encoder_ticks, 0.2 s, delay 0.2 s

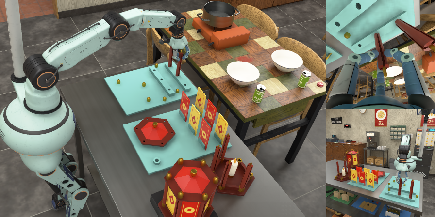R joints -6 60 41 -1 62 -24, 734 78 980, 20 2 -98, 85 50 19, 19, tips 0 -14 146, 15 9 146, -17 10 146. Torso joints 312. Base. Camera -219 -1309 2186, 39 61 -69, 88 -47 8
1978,2730,2517,2039,2754,1780,19,0,-14,146,15,9,146,-17,10,146,312,0,0,2048

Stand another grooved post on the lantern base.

1983,2696,2478,2041,2827,1774,3,0,-7,143,5,3,142,-8,4,142,313,0,0,2048
